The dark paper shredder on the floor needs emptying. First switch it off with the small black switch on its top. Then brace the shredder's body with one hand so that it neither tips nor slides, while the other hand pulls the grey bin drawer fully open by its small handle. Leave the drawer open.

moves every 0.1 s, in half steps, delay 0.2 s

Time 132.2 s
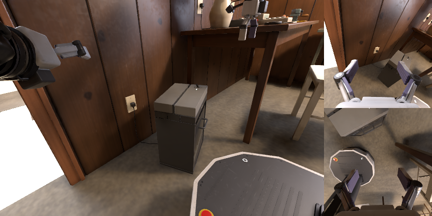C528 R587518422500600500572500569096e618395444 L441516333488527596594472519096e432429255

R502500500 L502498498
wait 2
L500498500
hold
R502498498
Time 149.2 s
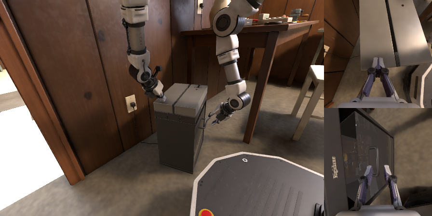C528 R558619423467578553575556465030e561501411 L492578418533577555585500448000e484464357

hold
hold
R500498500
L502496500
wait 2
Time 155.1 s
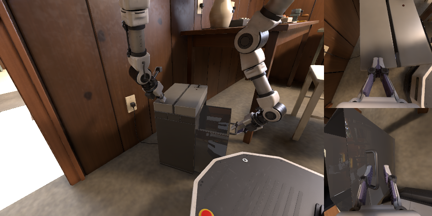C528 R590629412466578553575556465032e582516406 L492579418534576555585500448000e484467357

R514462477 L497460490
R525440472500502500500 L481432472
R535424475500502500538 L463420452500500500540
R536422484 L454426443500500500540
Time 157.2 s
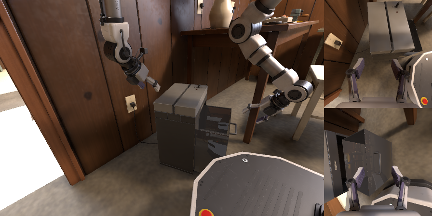C528 R602604406467578553575556464070e581507418 L479557403533577555586500448071e474440355

hold
hold
hold
hold
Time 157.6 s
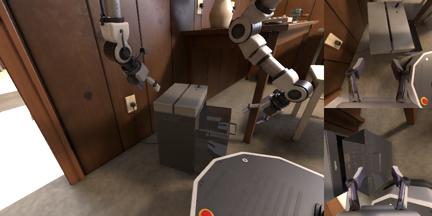C528 R602604406467578553575556464070e581507418 L479557403533577555586500448071e474440355

done
